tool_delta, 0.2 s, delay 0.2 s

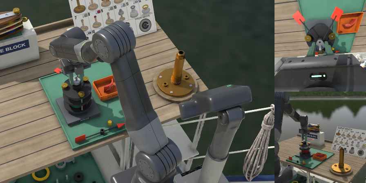R -157 1389 1243, 0 100 0, 89 0 45, 30. Base. Camera 1580, 5 76 65, 100 -6 0

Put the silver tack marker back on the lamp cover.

R500500511500500500490 B500500500
